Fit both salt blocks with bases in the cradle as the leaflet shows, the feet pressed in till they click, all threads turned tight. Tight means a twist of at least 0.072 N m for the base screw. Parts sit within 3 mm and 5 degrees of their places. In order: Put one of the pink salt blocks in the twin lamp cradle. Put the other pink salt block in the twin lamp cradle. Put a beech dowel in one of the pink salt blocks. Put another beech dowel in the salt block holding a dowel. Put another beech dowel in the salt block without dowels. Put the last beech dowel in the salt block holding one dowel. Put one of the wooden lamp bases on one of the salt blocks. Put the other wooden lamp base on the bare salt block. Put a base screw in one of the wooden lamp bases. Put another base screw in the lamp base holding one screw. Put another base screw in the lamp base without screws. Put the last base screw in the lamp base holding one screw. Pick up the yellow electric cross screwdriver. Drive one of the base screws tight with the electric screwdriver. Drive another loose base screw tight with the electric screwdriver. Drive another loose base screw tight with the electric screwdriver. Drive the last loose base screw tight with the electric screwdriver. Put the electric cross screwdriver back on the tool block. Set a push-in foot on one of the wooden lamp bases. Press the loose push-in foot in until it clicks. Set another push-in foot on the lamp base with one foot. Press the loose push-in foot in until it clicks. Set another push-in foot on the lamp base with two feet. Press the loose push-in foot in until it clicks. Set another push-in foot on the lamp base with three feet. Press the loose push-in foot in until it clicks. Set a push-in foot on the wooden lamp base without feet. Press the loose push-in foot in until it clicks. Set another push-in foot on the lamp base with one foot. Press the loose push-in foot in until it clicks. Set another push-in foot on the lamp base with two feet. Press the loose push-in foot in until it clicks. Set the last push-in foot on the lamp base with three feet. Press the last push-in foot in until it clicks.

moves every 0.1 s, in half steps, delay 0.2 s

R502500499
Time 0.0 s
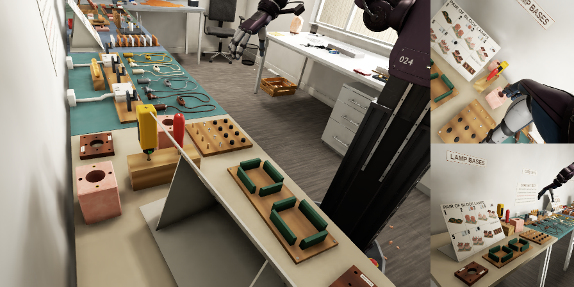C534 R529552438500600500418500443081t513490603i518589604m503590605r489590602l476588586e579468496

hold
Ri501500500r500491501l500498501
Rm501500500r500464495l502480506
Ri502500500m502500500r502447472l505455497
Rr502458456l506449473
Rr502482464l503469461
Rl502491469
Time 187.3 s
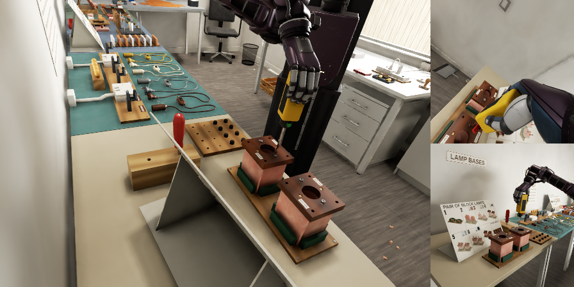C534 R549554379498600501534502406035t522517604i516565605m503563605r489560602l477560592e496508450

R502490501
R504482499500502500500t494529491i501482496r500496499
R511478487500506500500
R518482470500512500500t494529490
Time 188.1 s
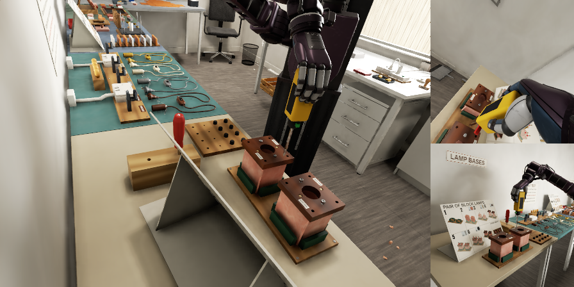C534 R553551372499600502523503403036t515515605i517564605m503563605r489562602l477560592e501505445

R532494445498534501500
R529496448498528501500i500486497
R524502460498518501500
R516508477498510501500
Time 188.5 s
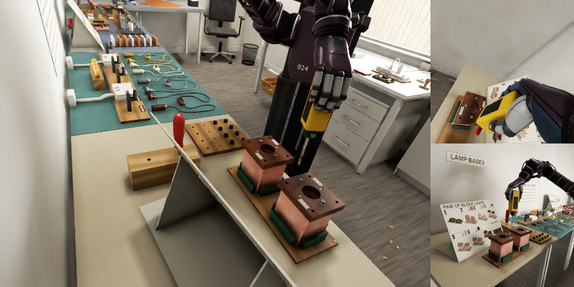C534 R558550361499600503500503400036t512514604i518563605m504563605r490563602l477560592e513502436

R508508492
hold
hold
hold
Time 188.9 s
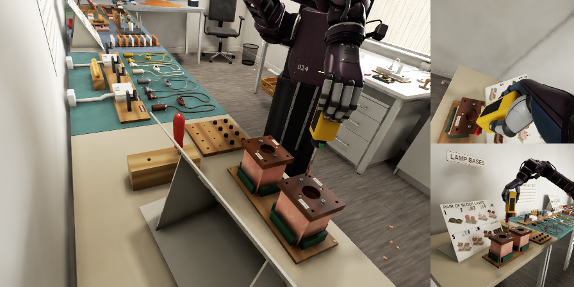C534 R561551356499600502493502400036t512514604i518563605m504564605r490563602l477560592e519502431

hold
R502504499499500504500
R502510499500502506500t501530490
R502514501
R502512501
R502508501
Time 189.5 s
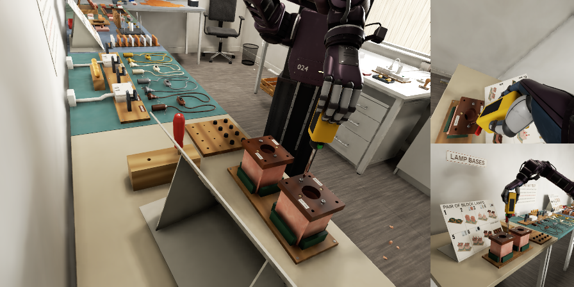C534 R560552356497600502493502400036t512514604i518563605m504563605r490563602l477560592e520503430

hold
hold
R502506501e504498499
R502510501e504498499
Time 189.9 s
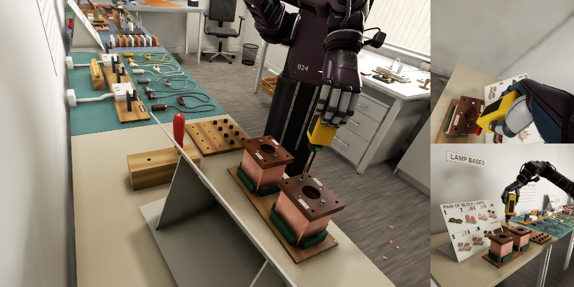C534 R560554356496600502492501400036t512514604i518563605m504563605r490563602l477560592e520503430

R502510501
Rt502531491m500492498r500494498
hold
hold
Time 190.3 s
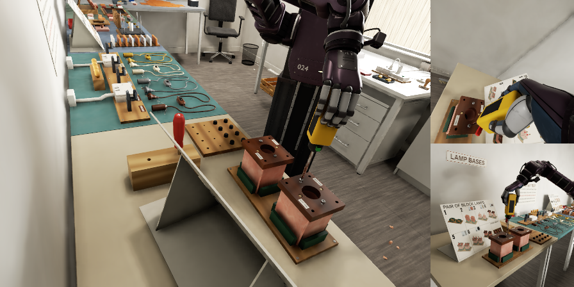C534 R560554356496600501492501400036t512514604i518563605m504563605r490563602l477560592e520503430

hold
R502510501
hold
hold
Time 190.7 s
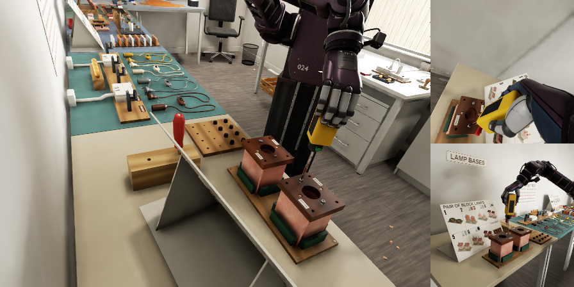C534 R561554356496600501492501400036t513514604i518563605m504563605r490563601l477560592e520503430

R500510500
hold
hold
hold
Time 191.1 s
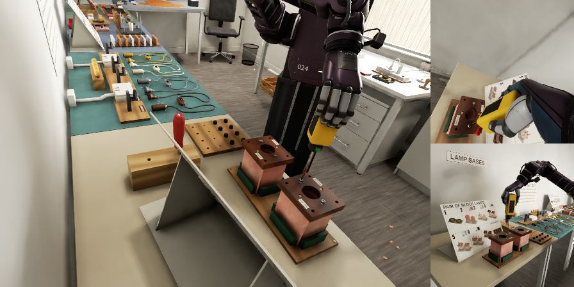C534 R561554356496600501492501400036t513514604i518563605m504563605r490563601l477560592e520503430

hold
R502510499
hold
hold
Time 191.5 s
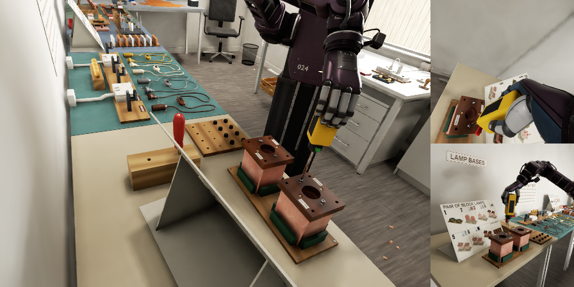C534 R560554356496600501492501400036t513514604i518563605m504563605r490563601l477560592e520503430

hold
hold
hold
hold
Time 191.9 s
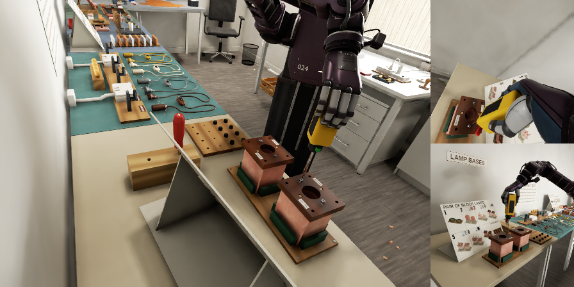C534 R561554356496600501492501400036t513514604i518563605m504563605r490563601l477560592e520503430

R501510502
hold
hold
hold
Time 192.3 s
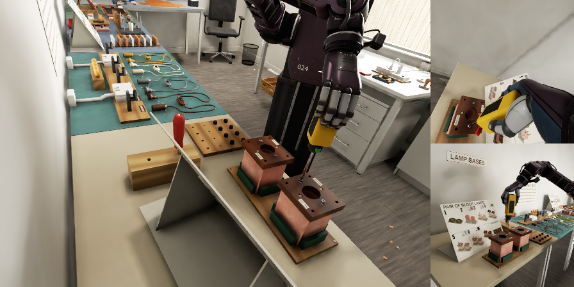C534 R561555356496600501492501400036t513514604i518563605m504563605r490563601l477560592e520503430

hold
hold
hold
hold
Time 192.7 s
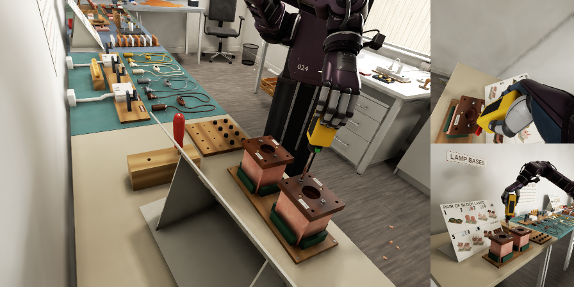C534 R560555356496600501492501400036t513514604i518563605m504563605r490563601l477560592e520503430

R502508499
hold
hold
hold
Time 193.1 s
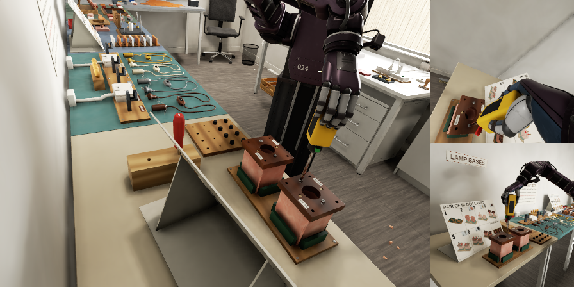C534 R560555356496600501492501400036t513514604i518563605m504563605r490563601l477560592e520503430

hold
hold
hold
hold
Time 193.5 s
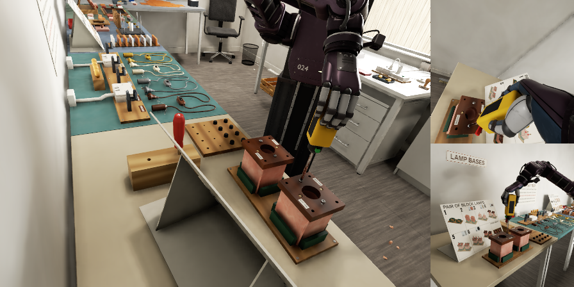C534 R560555356496600501492501400036t513514604i518563605m504563605r490563601l477560592e520503430

hold
hold
Rt502531490i499486497r500495499
hold
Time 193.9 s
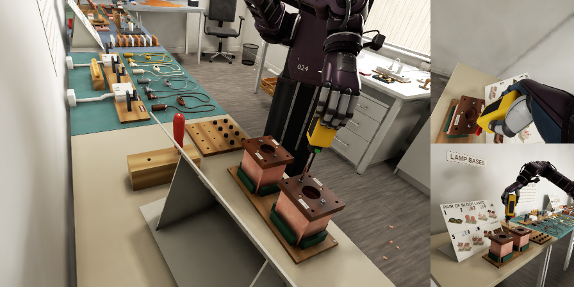C534 R560555356496600501492501400036t513514604i518563605m504563605r490563601l477560592e520503430

hold
hold
hold
hold
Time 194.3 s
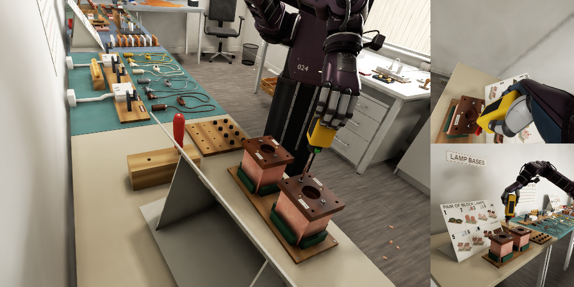C534 R560555356496600501492501400036t514515604i517563605m504563605r489563601l477560592e520503430

hold
hold
hold
hold
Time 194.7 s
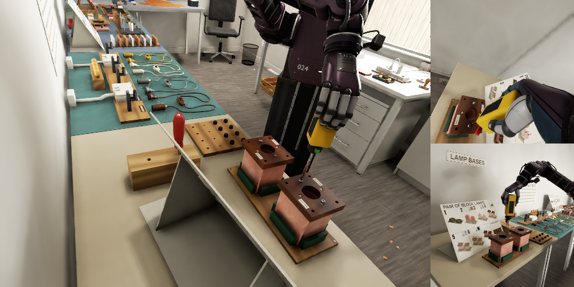C534 R560555356496600501492501400036t514515604i517563605m504563605r489563601l477560592e520503430

hold
hold
hold
hold
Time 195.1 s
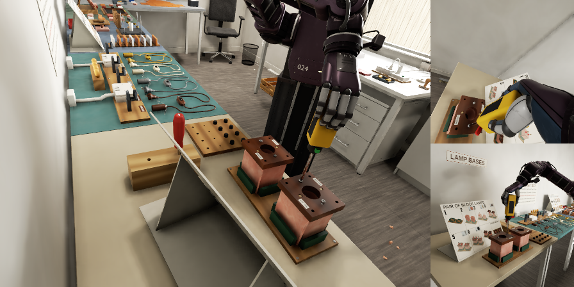C534 R560555356496600502492501400036t514515604i517563605m504563605r489563601l477560592e520503430

hold
hold
hold
Rt500530490
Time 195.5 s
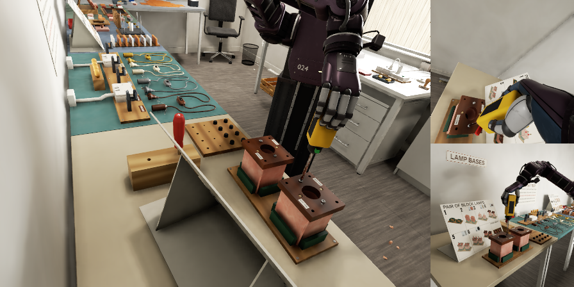C534 R560555356496600502492501400036t514515604i517563605m504563605r489563601l477560592e520503430

hold
hold
hold
R502506501501500502500
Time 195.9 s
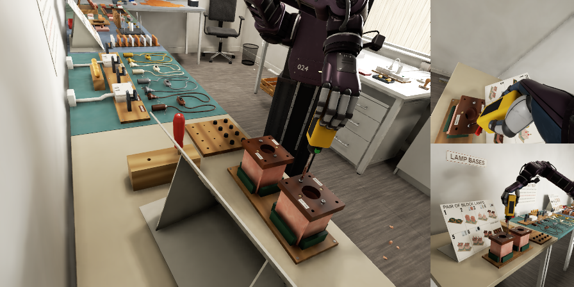C534 R560555356496600502492501400036t513515604i517563605m504564605r489563601l477560592e520503430

hold
hold
hold
Rt504530491
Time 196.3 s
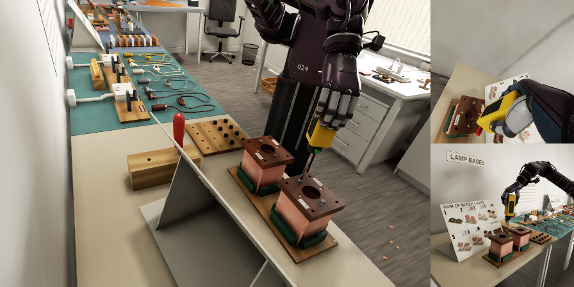C534 R561555356496600501493501400036t511515604i517563605m504564605r489564602l477560592e520503430

hold
Rt507530491i500487498r500493499
hold
hold
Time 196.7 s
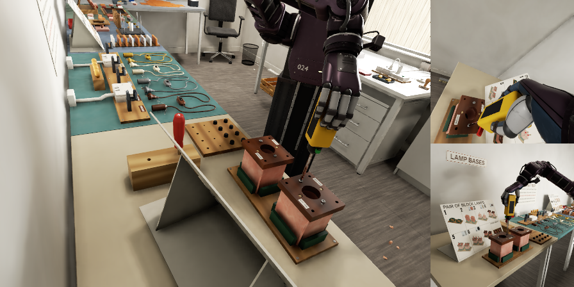C534 R561555356496600501493501400036t509515604i518563605m504564605r490566602l477560592e520503430

hold
Rt509531491
hold
Rt511531490r500493498
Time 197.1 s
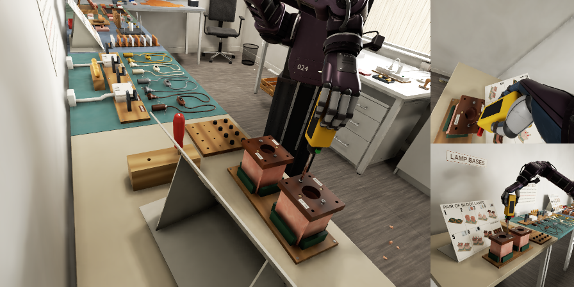C534 R560555356496600501493501400036t508514604i518562605m504564605r490566602l477560592e520503430

hold
Rt513531490
hold
hold
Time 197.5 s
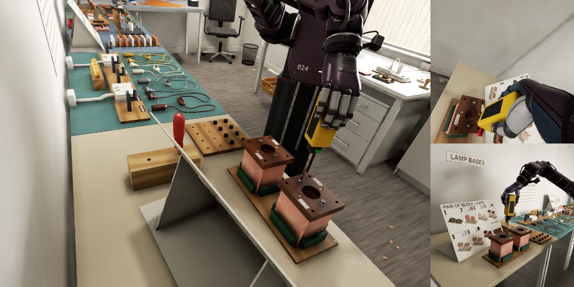C534 R560555356496600501494501400036t508514604i518562605m504564605r490567601l477560592e520503430

R502500499t514532490i498488497r499493499
R502494499
R502492501500492500500
R502492501500478500500t514532490
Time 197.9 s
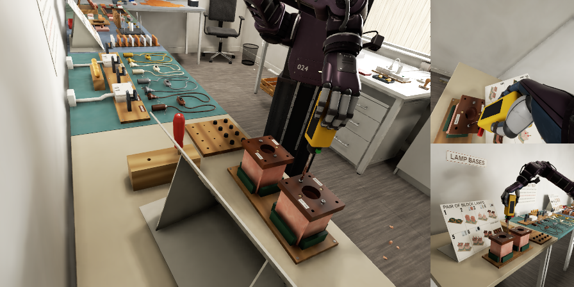C534 R560555356496600501494501400037t509514604i519562605m504564605r490567601l477560592e520503430

R503494503500468500500
R504494505500464500500
R504494505500464500500t503529490i500483497m500491498r500495499
R502494506500464500500t499528491
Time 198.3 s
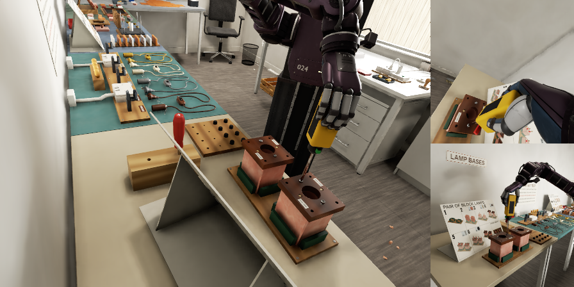C534 R560555356496600501508502400036t519516605i517565605m504564605r489563601l477560592e517505431

R503494503498474501500
R503498503500486500500t495527491i500481496r500497500
R502498501500496500500
R502498501t494528491r501496499
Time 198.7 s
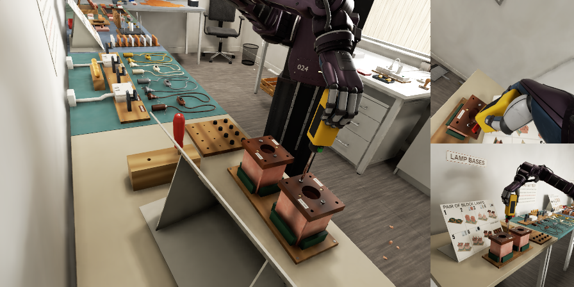C534 R560554356496600500531501405035t522517604i517565606m503563605r489560601l477560592e513509431

hold
R502494501t494528491i501482496
R504486501500502500500e507488502
R507478496500504500500
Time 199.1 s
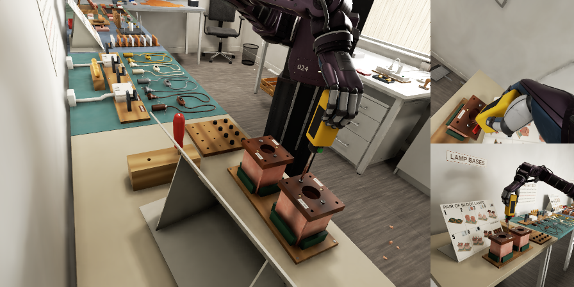C534 R560554356496600500533501405035t519516605i516565606m503563605r489561601l477560592e512510431

R511478487500510500500t495529491r500496499
R514484477501516502500
R519486465501524502500
R522488460500530500500i500484497r501495499
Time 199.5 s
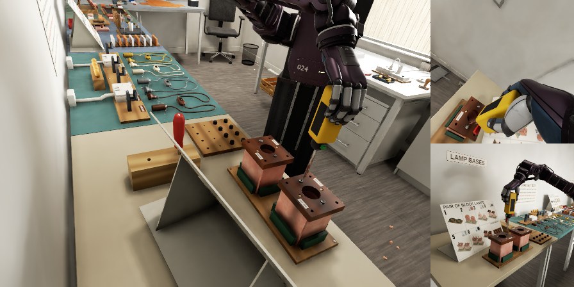C534 R561552355496600500530502404036t516515605i517564606m503563606r489562601l477560592e515508431

R524490460498534501500
R522492460498534501500
R523494462498528501500
R519498465498524501500
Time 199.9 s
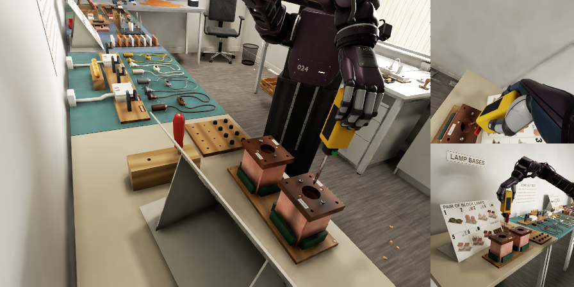C534 R564550347496600502511502401036t514515605i517564606m503564606r489563601l477560592e525506426

R514506475499516502500
R509508487501508502500
R503504497
hold
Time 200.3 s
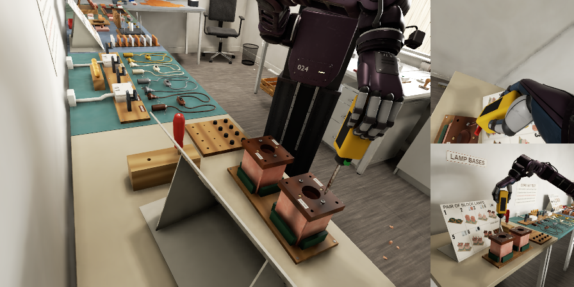C534 R568550340496600502494502400036t514515605i518564606m503564606r489563601l477560592e535508421

R501498502498500501500
Rt498530490i500485497
hold
hold
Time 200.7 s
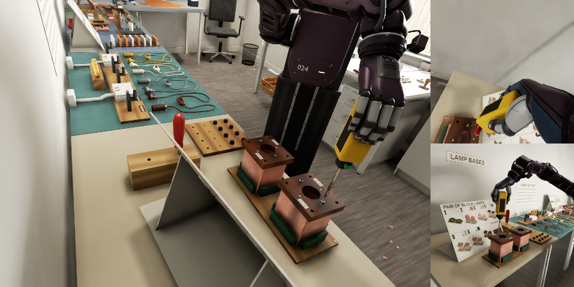C534 R568551340496600502493502400036t514515605i518564606m503564606r489563601l477560592e536508420

hold
R501496504
hold
hold
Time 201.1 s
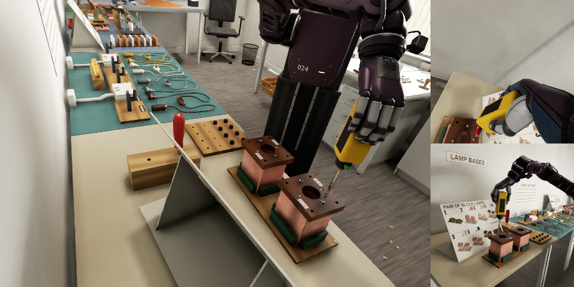C534 R568551340496600502493502400036t512515605i518564606m504564606r489564601l477560592e536508420

hold
R501504504499500498500
R501512504498500499500
R499516502498500499500
R501512502
R502506501
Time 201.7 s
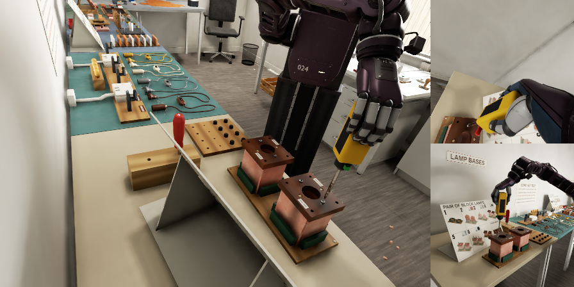C534 R568552340497600501493501400036t512515605i518564606m504564606r489564601l477560592e535509421

hold
hold
hold
R501506502
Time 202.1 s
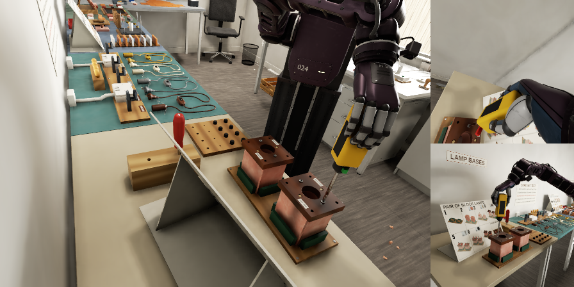C534 R568554340497600500493500400036t512515605i518564606m504564606r489564601l477560592e534509420

R502508501t501530490r500495499
R502510501
hold
hold
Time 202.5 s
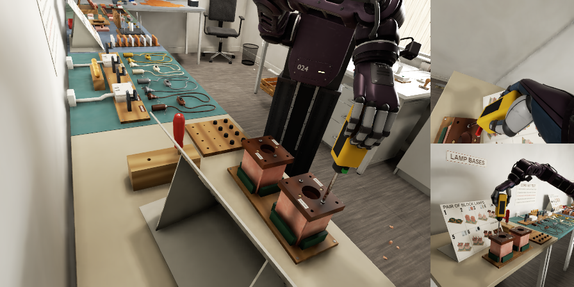C534 R568554340497600500493500400036t512515605i518564606m504564606r489564601l477560592e534509420

hold
hold
hold
hold
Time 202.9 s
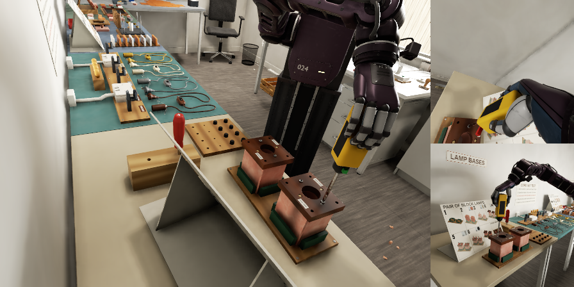C534 R568554340497600500493500400036t512515604i518564606m504564606r489564601l477560592e534509420

hold
hold
Rt502530491
R501508502
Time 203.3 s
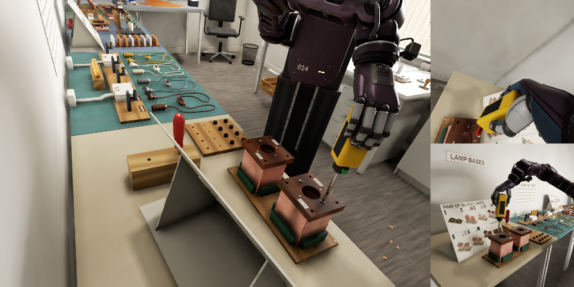C534 R568554340497600500493500400036t512515604i518564606m504564606r489564601l477560592e534510420

hold
hold
hold
R502510499
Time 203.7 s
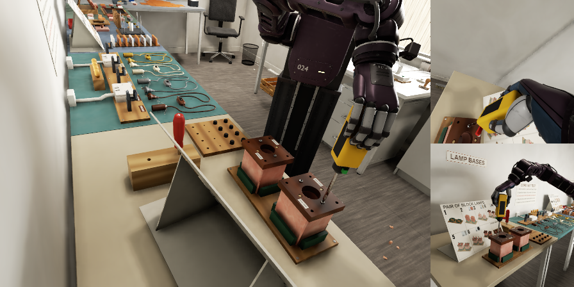C534 R568554340497600500493500400036t513515605i518564606m504564606r489564601l477560592e534509420

hold
hold
hold
hold
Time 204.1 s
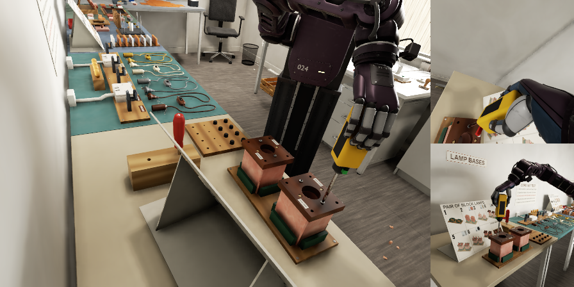C534 R568554340497600500493500400036t513515604i518564606m504564606r489564601l477560592e534510420

hold
Rt503530490m501490497
hold
hold
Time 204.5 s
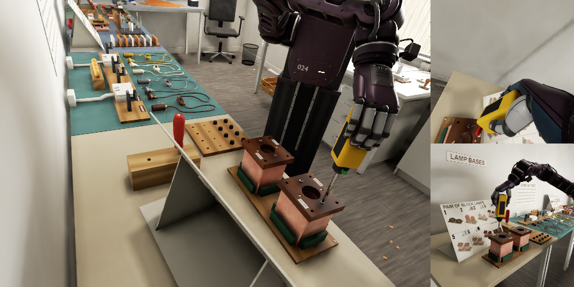C534 R568554340497600500493500400036t513515604i518564606m504564606r489564601l477560592e534510420

R501508502
hold
hold
hold
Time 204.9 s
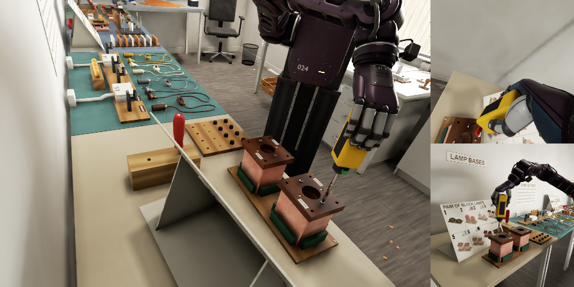C534 R568554340497600500493500400036t514515604i518564606m504564605r489564601l477560592e534510420

hold
Rt500530491
hold
hold
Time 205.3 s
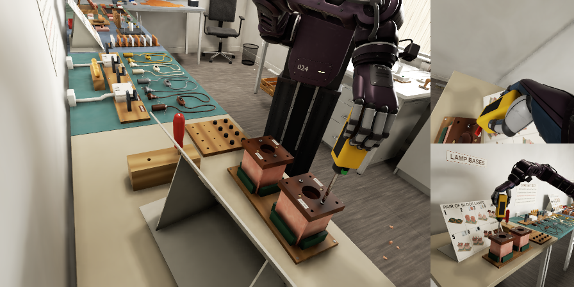C534 R568555340497600500493500400036t514515604i518564606m504564605r489564601l477560592e534510420

hold
hold
hold
hold
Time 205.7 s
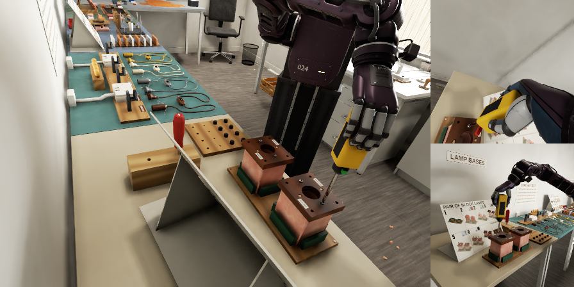C534 R568555340497600500493500400036t514515605i518564606m504564605r489564601l477560592e534510420

hold
hold
hold
hold
